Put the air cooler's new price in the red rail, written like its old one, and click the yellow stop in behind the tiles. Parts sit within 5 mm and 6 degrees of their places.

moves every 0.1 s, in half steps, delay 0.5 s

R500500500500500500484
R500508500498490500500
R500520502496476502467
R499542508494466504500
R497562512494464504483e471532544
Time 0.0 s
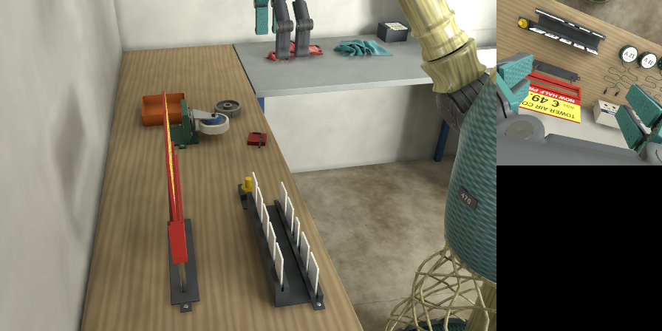C532 R515550437499600500523500403112e572508542

R495574514494464502500e466540547
R495578514494464502479e468542547
R497582514494464502500e467542545
R497580514494464504479e467544543
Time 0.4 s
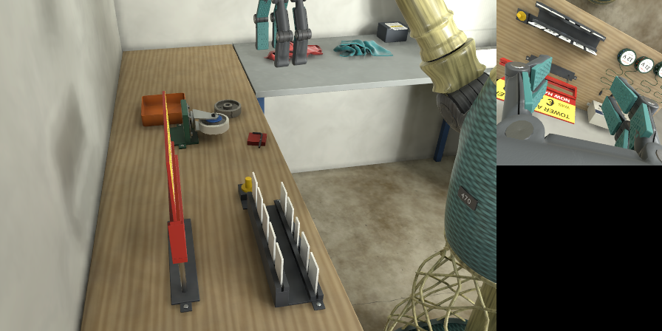C532 R515555438498600497538498408079e570511546

R497580514494464504500e469546543
R495580514494466502500e469548541
R495580514494466502500e469548539
R497580514494464502500e471550536
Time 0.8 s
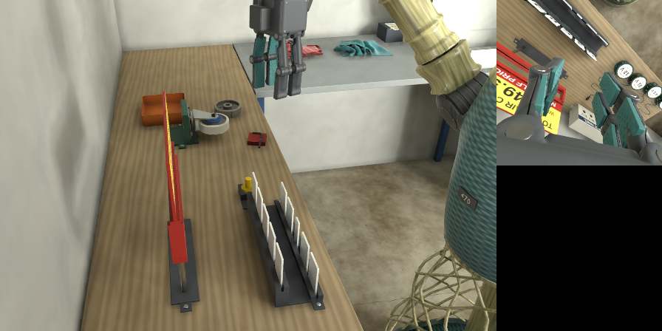C532 R514572441497600492562496422047e562520556

R497580516494464502500e473552536
R497578514494464504500e473552534
R497578514494464504500e472554532
R497580516494466502500
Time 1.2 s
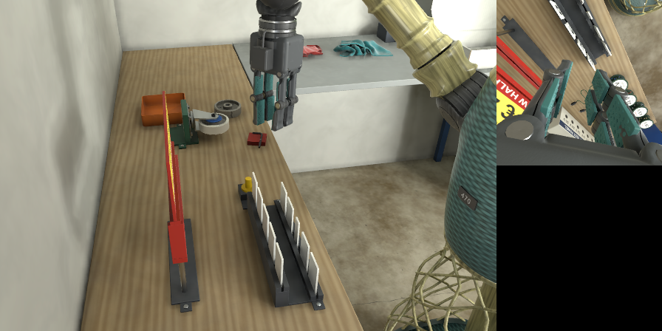C532 R513590444497599487581495441031e555530565

R495580518494466502500
R495580518492464503500
R495574516494464504500e478558530
R495568516494464504500
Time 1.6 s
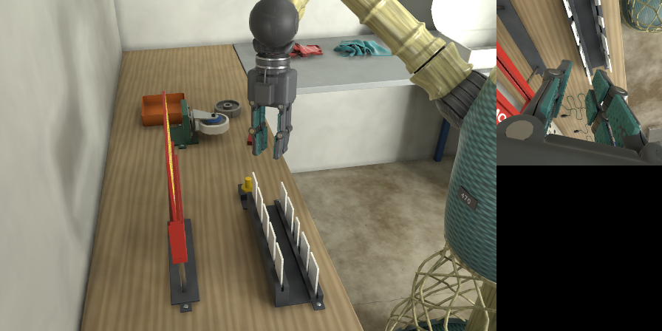C532 R512608448498598482594496466031e549541572

R497554514494464502500
R499538512494464502500
R498520506496474502500
R500506500498490502500
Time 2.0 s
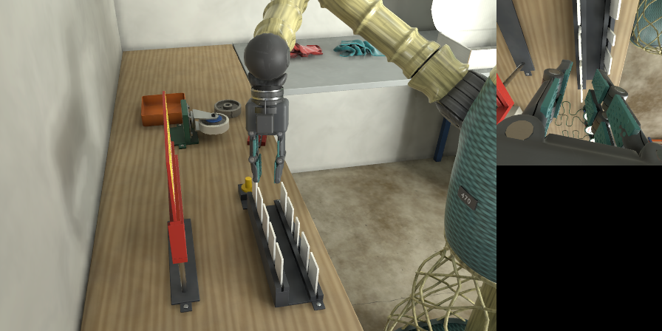C532 R511625452501598478600497493031e545553578

hold
hold
R500502500500500500500
R500514502
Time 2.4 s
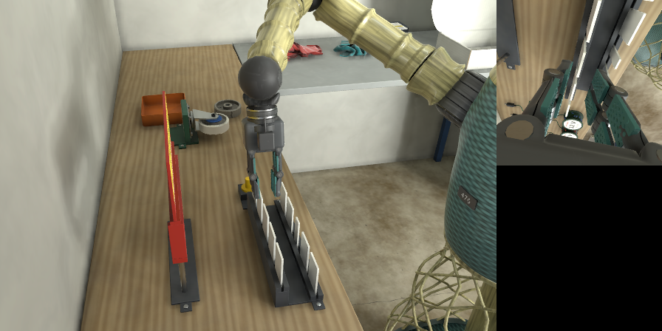C532 R510634455505597475598499518030e542562582

R500528504
R500544504e490524503
R500556502
R500556500
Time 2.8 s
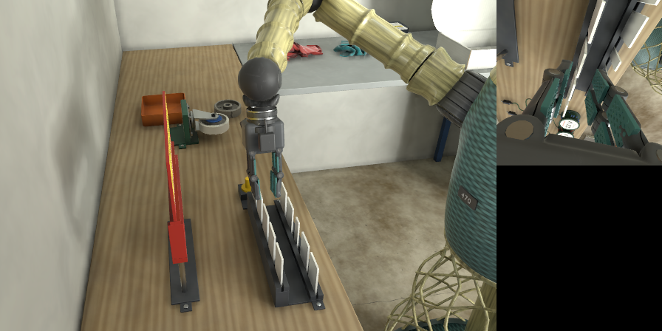C532 R510635454505597475598500518031e542562583

R500540498
R502520498
hold
R500500500
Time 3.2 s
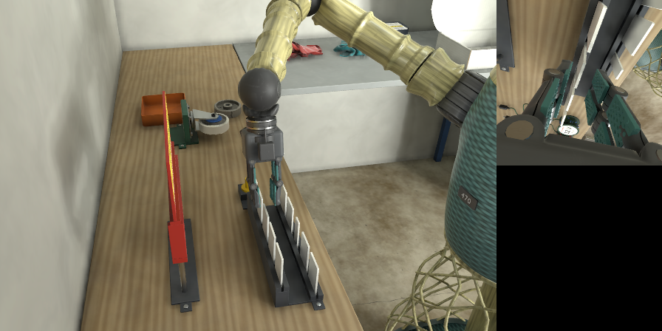C532 R510645455505597475598500518031e540566583

R500500500500500500470
hold
hold
hold
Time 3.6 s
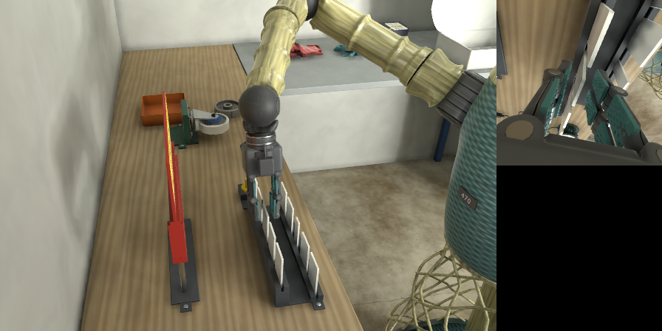C532 R510649455505597475598500518031e539567582

hold
hold
hold
hold
R500478500
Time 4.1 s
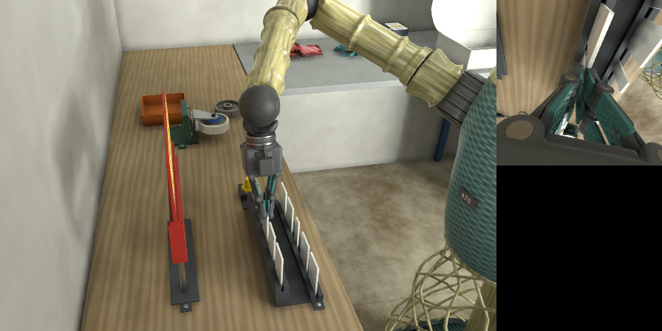C532 R510649455505597475598500518003e539567582

R498452500e508488505
R486426501e510484503
R468414504e512478501
R447416514e512480503
R434428529e511490507
R432446551e514502521
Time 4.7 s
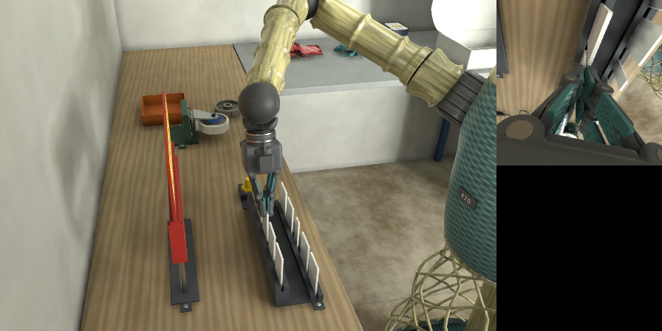C532 R510644455505597475598500518003e540566583

R435460571e519510535
R440470581e521516540
R442476585e521518540
R442480585e519516535
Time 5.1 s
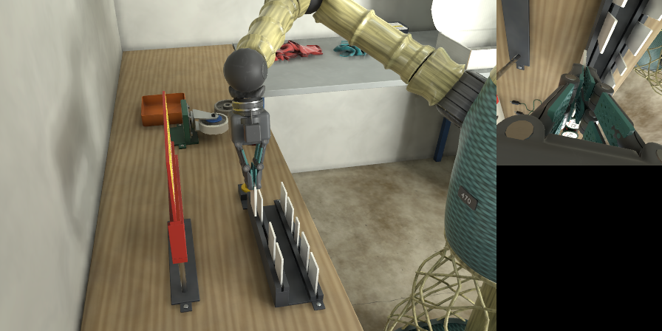C532 R498625460505597475598500518003e543562584

R440480583e516514529
R430484574e505512514
R418490560e492510497
R408500535
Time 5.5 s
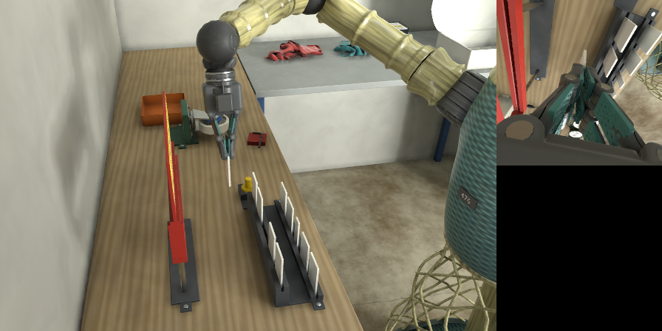C532 R484619478505596474598500518003e547566592

R407508511
R425510496
R451508490
R475504492
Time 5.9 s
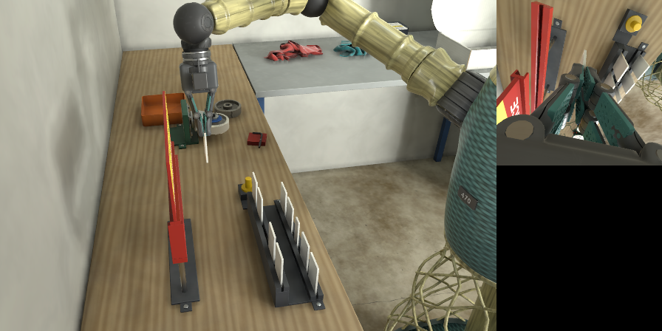C532 R471616493505596474598499518003e548569596

hold
hold
hold
hold
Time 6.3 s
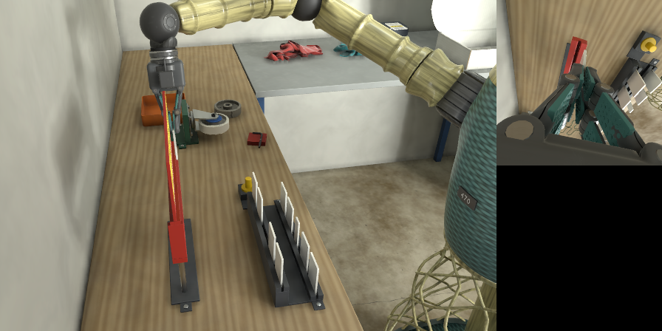C532 R454618494505597475598499518003e542569587

hold
hold
R502498498
hold
hold
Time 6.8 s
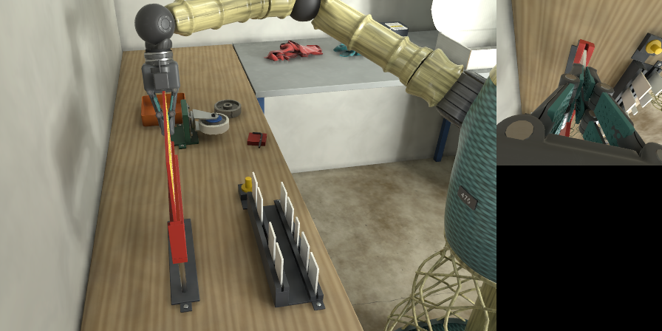C532 R453618494505597475598500518003e542568586

hold
R502512500
R504524502e499516508
R502526502
R502520498
R505512486
R506504473
R505500467
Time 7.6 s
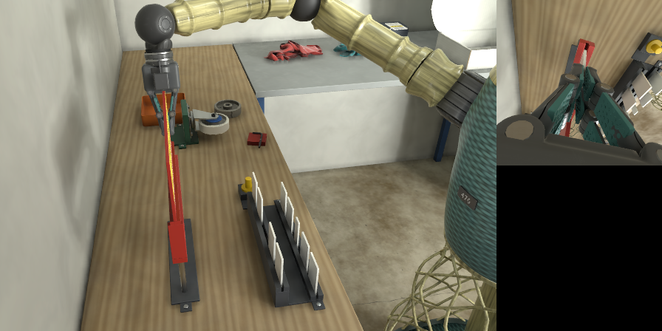C532 R454620494505597475598500518003e541570587

R505500467
R504500480
hold
hold
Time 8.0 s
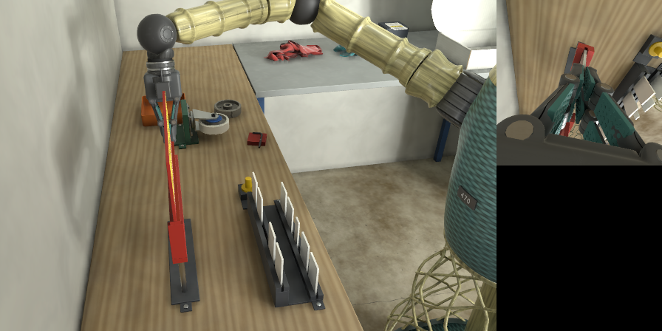C532 R454624492505597475598500518003e541571586

hold
hold
R502500498500500500524
hold
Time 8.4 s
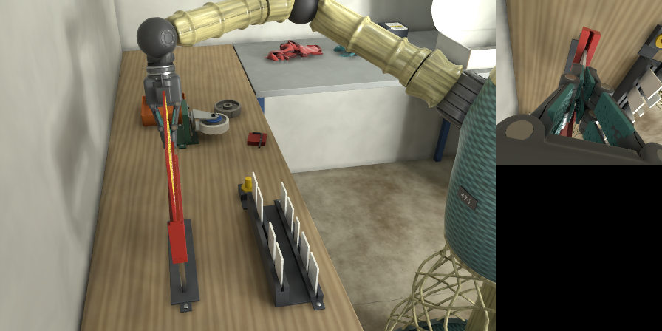C532 R455623487505597475598500518003e540570584

hold
hold
R500494500
R498476504
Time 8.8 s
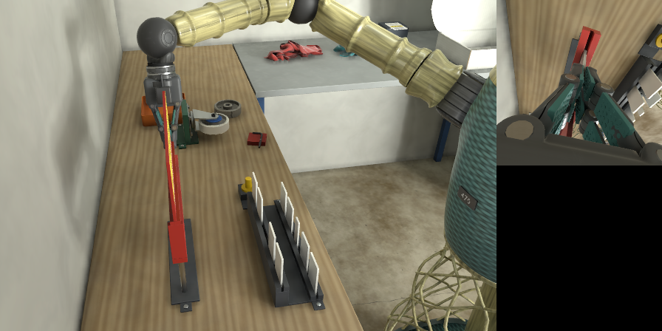C532 R455624487505597475598500518004e540570584

R503458510e506492506
R525446516e520488521
R552450522e533486538
R580474520e542494553
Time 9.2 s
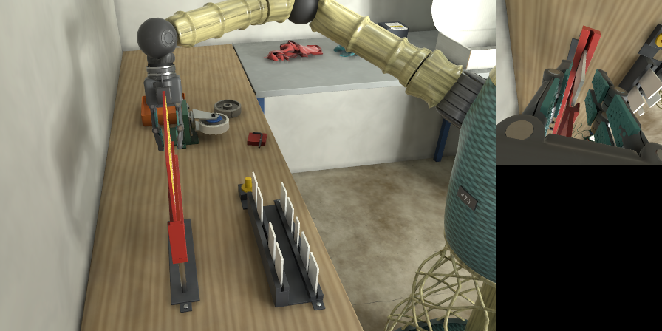C532 R455624487505597475598500518030e540570584

R599502514e547506563
R605524508e545514561
R602534502e540518555
R600544496e534520548
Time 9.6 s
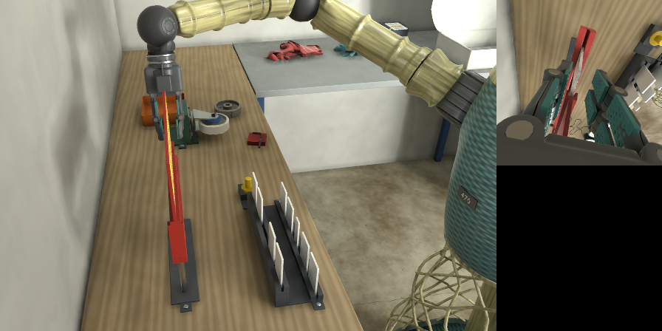C532 R458615490505597475598500518030e544567589

R598550494e529522542
R598552494e529522538
R598552492e527524534
R594556493e522526530
